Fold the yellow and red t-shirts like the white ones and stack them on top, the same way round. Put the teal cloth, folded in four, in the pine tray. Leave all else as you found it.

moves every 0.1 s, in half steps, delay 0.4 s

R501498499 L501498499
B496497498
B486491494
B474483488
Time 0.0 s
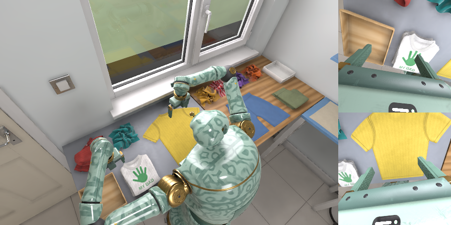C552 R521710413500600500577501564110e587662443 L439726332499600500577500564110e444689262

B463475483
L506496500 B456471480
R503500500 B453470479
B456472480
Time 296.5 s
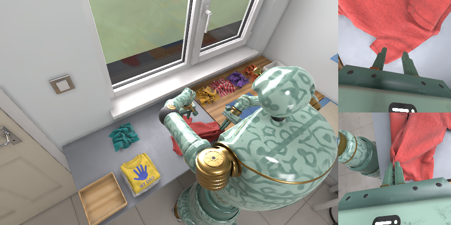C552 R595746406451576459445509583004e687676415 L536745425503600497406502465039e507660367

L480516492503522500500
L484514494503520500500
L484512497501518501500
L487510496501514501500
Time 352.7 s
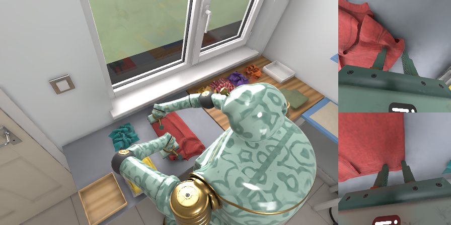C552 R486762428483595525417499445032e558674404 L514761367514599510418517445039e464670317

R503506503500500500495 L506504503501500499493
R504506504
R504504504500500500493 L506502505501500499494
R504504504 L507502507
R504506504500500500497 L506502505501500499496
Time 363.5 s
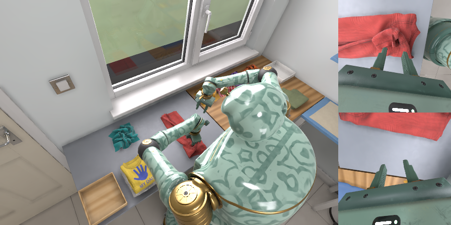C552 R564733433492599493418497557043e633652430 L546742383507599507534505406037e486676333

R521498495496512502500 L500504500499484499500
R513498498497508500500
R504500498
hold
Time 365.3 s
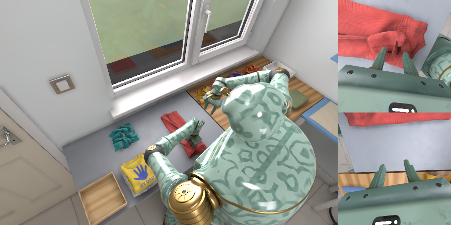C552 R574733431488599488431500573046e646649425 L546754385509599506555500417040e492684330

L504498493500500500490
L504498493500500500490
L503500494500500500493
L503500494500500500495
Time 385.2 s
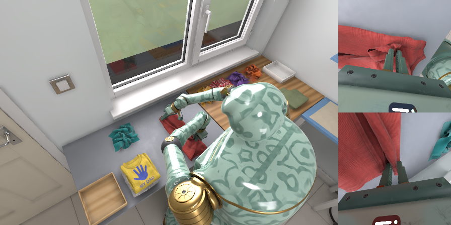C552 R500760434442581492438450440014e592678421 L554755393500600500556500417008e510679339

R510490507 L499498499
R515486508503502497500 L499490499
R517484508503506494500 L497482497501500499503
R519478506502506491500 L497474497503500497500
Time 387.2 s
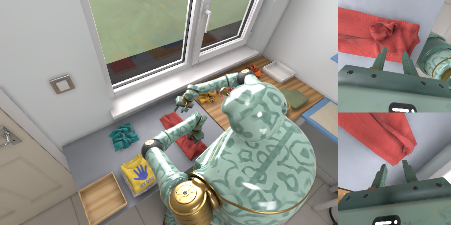C552 R527740437471595508404471494039e609659432 L547741384508599506556500417039e489678333

R532500459487532496503 L491500486501500499500
R533500455487530499500 L491500486501500499500
R535502453487528499500e528500496 L492500488503500497500
R534502450487528499500 L491500489
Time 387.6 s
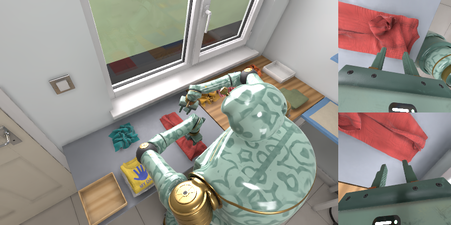C552 R536738431482598507404481520039e612658432 L545740381511599508556500417042e484678329

R533504449489528501500 L491500489500500497503
R533504446489526501500 L492500490500502497500
R531504448489526501503 L494502492
R531506448490524499500 L494502492501500499500
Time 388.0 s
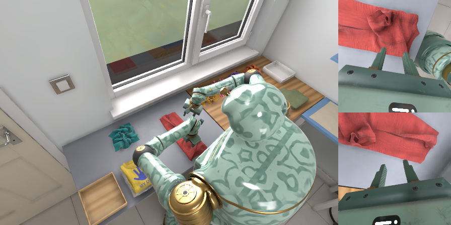C552 R543738422485599502411486543042e618658432 L543741379513599509556500417042e481679326

R530508446490524499500 L495504490
R529506448490522499500 L495504490501500499500
R526506451492520500500 L495504493501500499500
R523508454492518500500 L496502496501500499500
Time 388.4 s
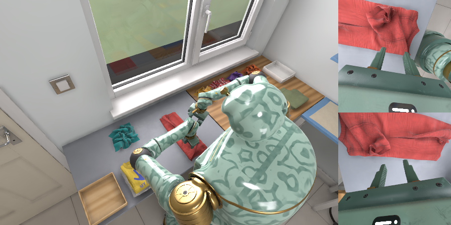C552 R550739412484599497421489560042e624660430 L541741377514598509555500417045e478680324

R522510455492518500500 L496502496501500499500
R518508459494516500500e507506495 L497504494501500499500
R517506461494514500500 L497504494
R514506467494512500500 L498504496
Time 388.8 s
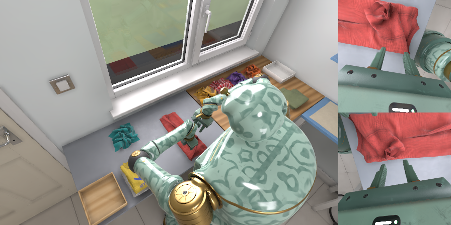C552 R556740401484598493432494573045e629663428 L540742375515598510555500417045e477681322

R511506473496510499500 L497502497
R506504484
L500500500501500499500
hold
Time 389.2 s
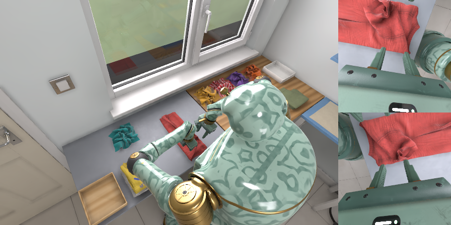C552 R560742392483598490441498581045e631664426 L539743374516598511555500417045e476682320

L501500499
hold
hold
R509498505 L505500510
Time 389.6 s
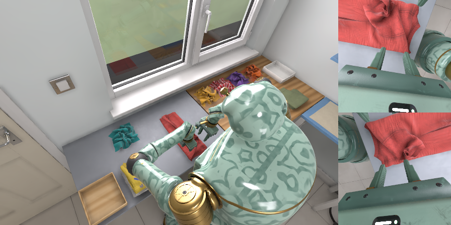C552 R562743389483598489445500583045e632666426 L539743374517598512555500417045e476682320

R517496510499500501500 L511500521
R528496517 L518500530
R534494522 L522502536500500500496
R538494526499500501500 L526502540
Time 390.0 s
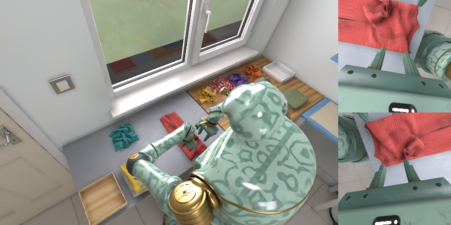C552 R562743389483598489445500583045e632666426 L539743374517598512555500417045e475682319

R540496528 L527504541
R542498528499500501500 L533506544
R542498528499498501500 L536510544501500499500
R542498528 L538516545503500497500
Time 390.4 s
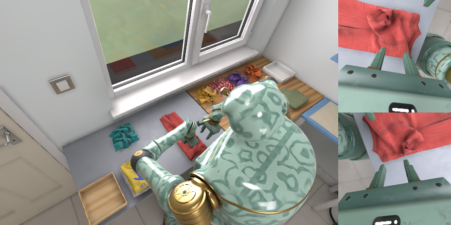C552 R567742392482598488445500583045e638662425 L542743380517598511555500417041e480682324

R542500525499500501500 L536520541504500496497
R532500518 L527524527
R522500512499500501500 L516528515503500497500
R510500507 L507530507
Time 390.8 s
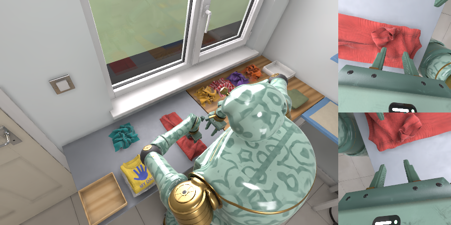C552 R575742398481597487444500583045e648655422 L549745389518598511555500417041e490682330

R506500503 L503532503
L500528500
R503500500 L500524500
L500512500
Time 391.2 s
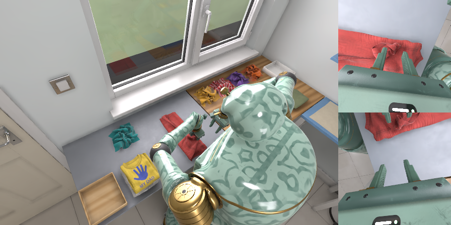C552 R582742403480597486444500583045e653650419 L554750395520597512555499417038e499684332

L501504499
R500498500
L499500499500500500490
hold
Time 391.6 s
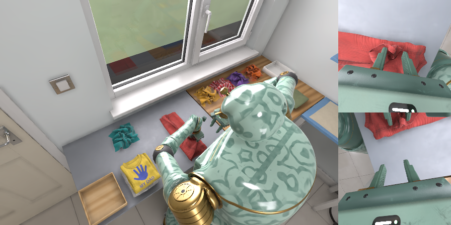C552 R583742403480597486444500583045e654650419 L555756396520597513555499417038e502686332

hold
hold
L501498499500500500490
hold
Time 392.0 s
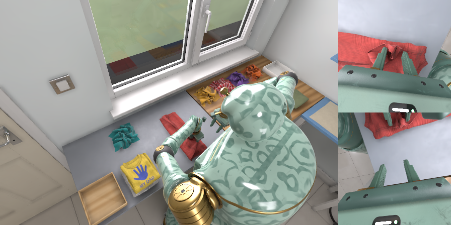C552 R583742404480597486444500583045e654650419 L555757396520597513555500417038e502687331

hold
hold
L500500500500500500491
hold
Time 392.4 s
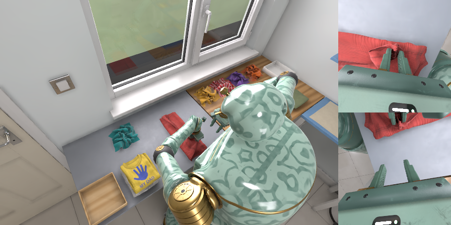C552 R583742404480597486444500583045e654650419 L555757396520597513555499417018e502687331

hold
hold
L500498500500500500495
hold
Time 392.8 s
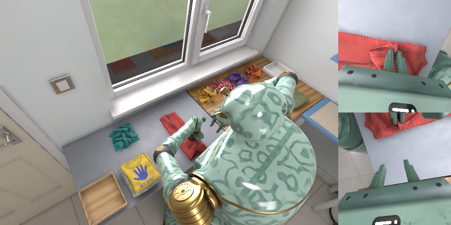C552 R583742404480597486444500583045e654650419 L555757396520597513555499417008e502687331

hold
hold
hold
hold
L497490497499500501500
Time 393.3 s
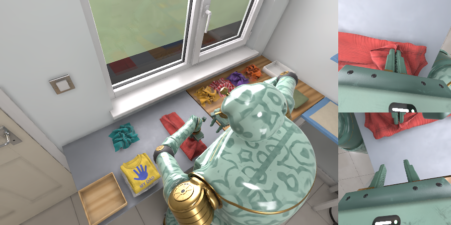C552 R583742404480597486444500583045e654650419 L555757396520597513555499417003e502686331

L494480495
L490474493499498504500
L487470491497498506500
L484466488497500506500
L480462487497500506500
L475460483496500507500
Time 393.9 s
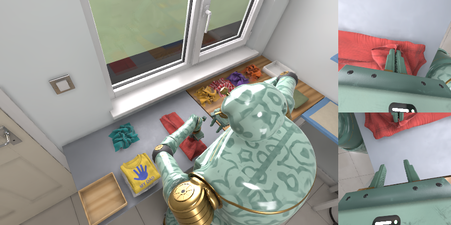C552 R583742404480597486444500583045e654650419 L554754395520597512555499417003e501686332

L471460479495500506500
L465458473496500504500
L455458470496500504500
L447462463495500506500
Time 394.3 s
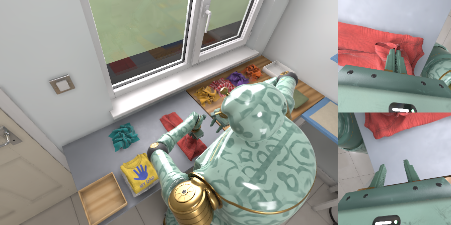C552 R583742404480597486444500583045e654650419 L550747393515598511556501417003e495682333

L443470462495500506500
L440484459496500504500
L436496458
L431504454
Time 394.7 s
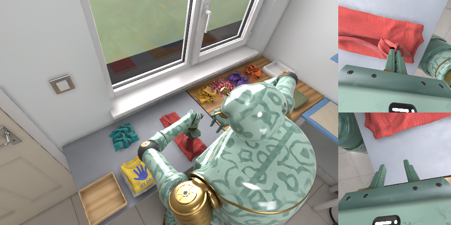C552 R583742404480597486444500583045e654650419 L542738387511599508556501417003e486677331

L433506455
L450506466499500501500
L475502483497500503500
L510500507496500504500
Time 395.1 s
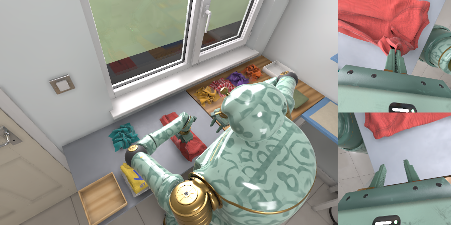C552 R583742404480597486444500583045e654650419 L529736378509599507556501417003e474674325

L539498525496500504500
L556498537496500507500
L560500538497500506500
L558508537497500506500
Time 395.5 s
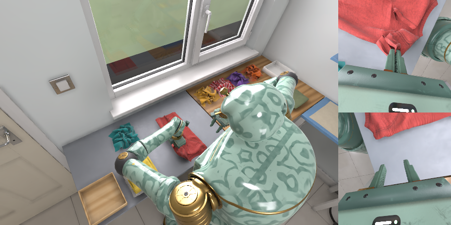C552 R583742403480597486444500583045e654650419 L521736372508600506556500417003e466674317

L553520534499500504500
L547530532499500504500
L541536526499500504500
L534536522
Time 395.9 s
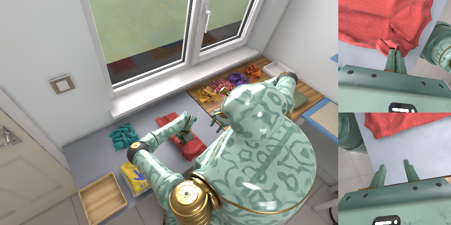C552 R583742404480597486444500583045e654650419 L532737380504600502556500417003e476673327

L529536518500500503500
L523534516
L519534512
L513532509
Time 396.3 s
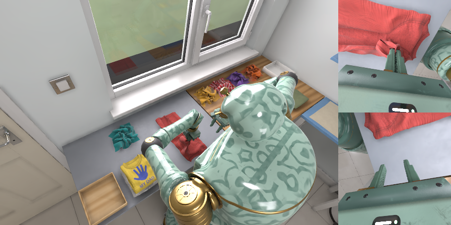C552 R583742404480597486444500583045e654650419 L541743386501600500556500417003e489675335

L512530508
L509524505
L506520503
L503512503
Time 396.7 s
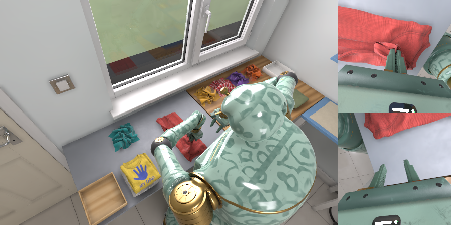C552 R583742404480597486444500583045e654650419 L546751390500600500556500417003e499678337

hold
hold
hold
L499502499500502500511
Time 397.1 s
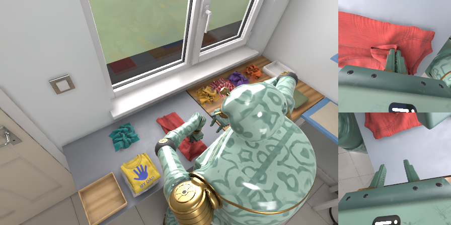C552 R583742404480597486444500583045e654650419 L548756391500600500556500417003e503681337

L499508499500502500525
L500510500
L500508500500500500514
L500506500
L500502500
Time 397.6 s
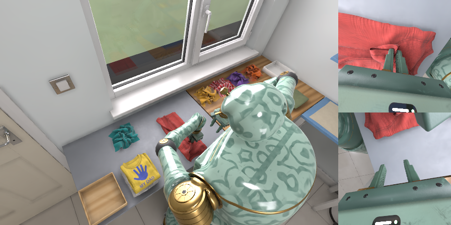C552 R583742404480597486444500583045e654650419 L548757391500600500555500417023e504681336

L500490500501500499500
R499500499 L499476499503500497503
R493500493 L500468497503500497500
R487502488 L500464497501500496500
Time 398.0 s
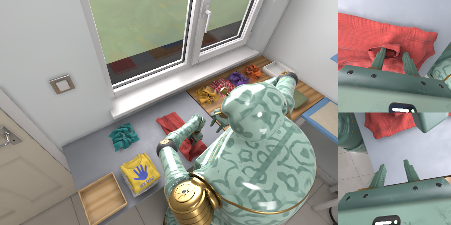C552 R583742404480597486444500583045e654650419 L548758391500600500555500417042e505682336

R479502484501500499500 L498462493503500494500
R473504479 L494464489504500493500
R469504475 L487468475505500491500
R466504472501500499500 L481470467505500491500
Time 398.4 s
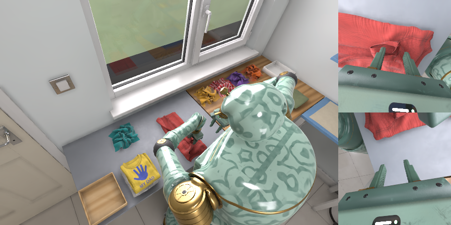C552 R582742403480597486444500583045e654650419 L548754391502600501555500417045e502681336

R462504471e460528518 L477476457507500490500
R460506469 L477482454504500490500
R462506471501500499500 L477492454504500490500
R466506472 L481498458502500491500
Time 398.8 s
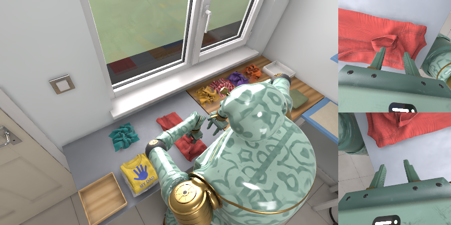C552 R576743398481597487444500583045e649655421 L546746387507600505555501417045e493679334

R469504475501502499500 L484506461503500494500
R472504477 L484510467503500494500
R476502481501500499500 L489510471
R481502485 L492510476501500496500
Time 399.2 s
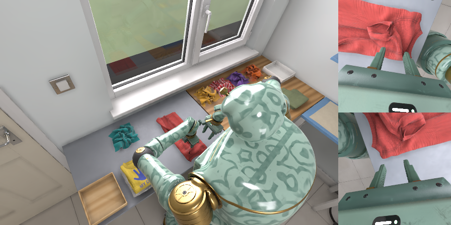C552 R568744392482598487444500583045e641661424 L541743378514599509555500417045e481681326

L495506487
R498500496
hold
hold
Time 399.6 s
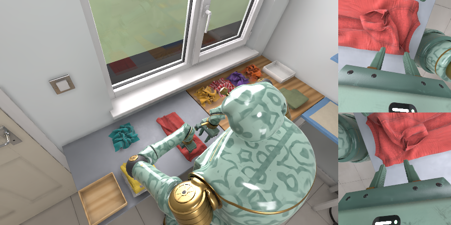C552 R563745388483598488445500583045e633667425 L538745372517598511555500417045e475683318

R501510499 L501510499
R504522498 L503522497
R506534497 L504532496
R506540497 L503538497501500501500
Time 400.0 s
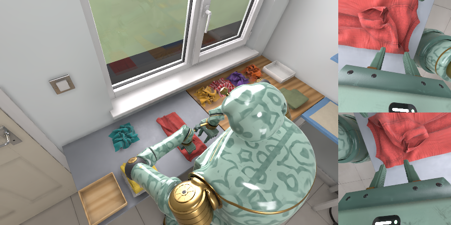C552 R562745387483598488445500583045e632668425 L538745371518598512555500417045e474684316

R507544495e495516493 L504542496
R508544497501500501500e495514493 L504542496
R506536500 L504536496
R504528498 L503526497
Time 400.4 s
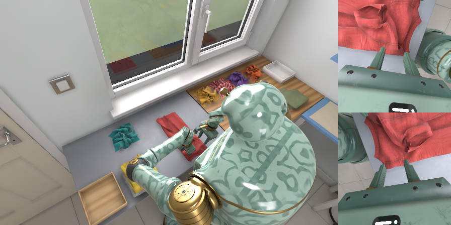C552 R563751386483598488444500583045e632670424 L538750370518598512555500417045e475686315

R503514497 L500514497
R501504499
L500500500499500501500
hold
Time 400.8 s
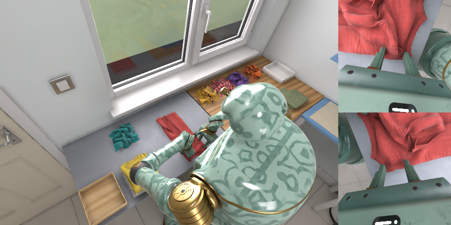C552 R564759386482598489444500583045e631673422 L539759370517598512555500417045e479690313

hold
hold
R500500500
R500502500 L501502499
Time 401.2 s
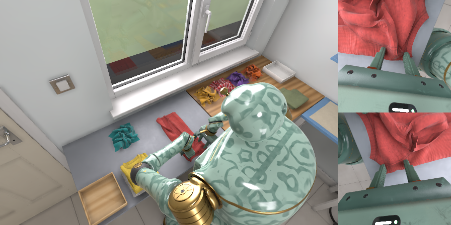C552 R565761386482598489444499583045e631674422 L539760369517598511555500417045e479691313

R500504500 L501506499
R499504499 L503506500
R499504499 L501506501
R499506499 L500506500
R500506500
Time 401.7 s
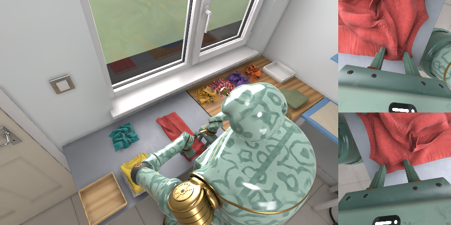C552 R565761386482598489444500583045e631674422 L539760369517598511555500417045e479691313

R500504500 L500506500
R500504500500500500497 L500506500500500500496
R499504501 L499504501
R497504503500500500495 L497504503500500500493
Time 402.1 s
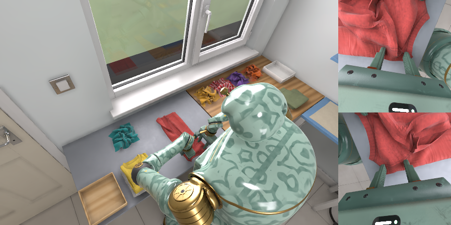C552 R564762386482598489444499583045e631675422 L539761370517598511555500417045e480691313

R497504503 L497506503
R497504503500500500497 L497506503500500500497
R496504504 L496504504
R497504506500500500495 L496506504500500500495
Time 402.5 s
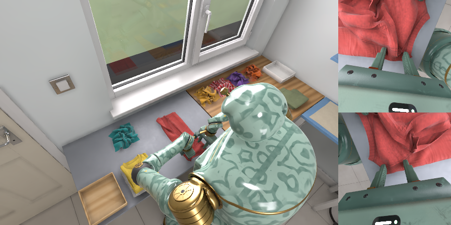C552 R564762386482598489444499583038e631675421 L539761370517598511555500417038e480691313

R497504506 L496506504
R499504504500500500497 L496504504500500500496
R496504504
R496504504500500500495 L496506504500500500496
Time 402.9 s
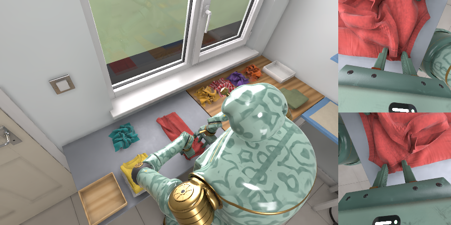C552 R564762386482598489444499583030e630675422 L539761371517598512555500417031e480691314

R497504506 L496506504
R499504504500500500497 L496506504500500500496
R497506506 L495506506
R497504506500500500495 L496504504500500500495
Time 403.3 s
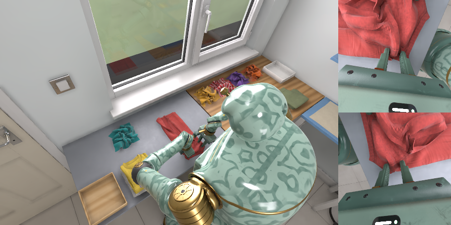C552 R563762387482598489444499583023e630675422 L538761371517598512555500417024e480691314

R497504506 L496506504
R499506504500500500496 L496506504500500500495
R497506506 L496506504
R499504504500500500496 L496506504500500500496
